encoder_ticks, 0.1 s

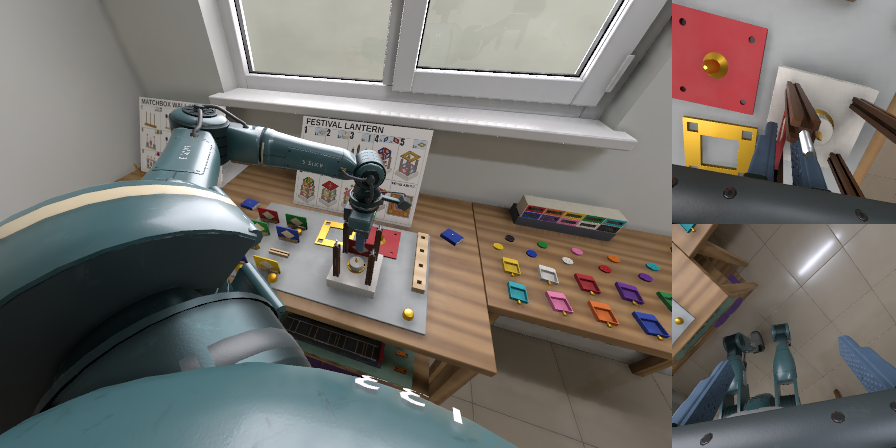R joints 144 48 -113 111 -52 96 -123, 361 -208 382, 0 0 -100, 0 -100 0, 110. L joints 91 69 -106 109 -94 76 -19, 413 335 88, 0 -1 -100, -86 -51 0, 16. Torso joints 337. Base. Head 48 42. Camera 85 63 532, 49 56 -67, 75 -66 0
3682,2599,761,3306,1458,3145,650,110,3089,2831,842,3289,978,2911,1832,16,337,0,0,2048,2599,2525

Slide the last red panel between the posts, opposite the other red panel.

3682,2599,761,3306,1457,3145,650,110,3100,2835,849,3294,986,2927,1832,16,337,0,0,2048,2599,2525
